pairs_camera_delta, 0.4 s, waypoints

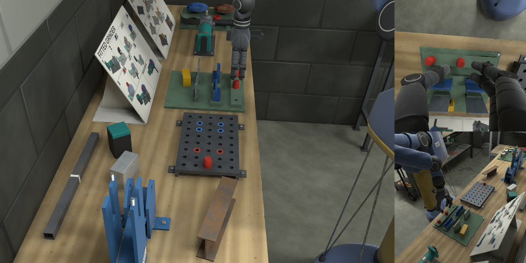R 151 -232 1593, -3 80 60, -6 60 -80, 46, tips 0 -35 177, 15 34 178, -15 34 178. Camera 868, 3 -79 -61

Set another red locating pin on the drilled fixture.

position x=+0 y=+11 z=+11 rotation rx=+0.2 ry=-0.1 rz=+0.1 grip=+1 thumb thumb_x=+0 thumb_y=+1 thumb_z=+0 index index_x=+0 index_y=-1 index_z=+0 middle middle_x=+0 middle_y=-1 middle_z=+0
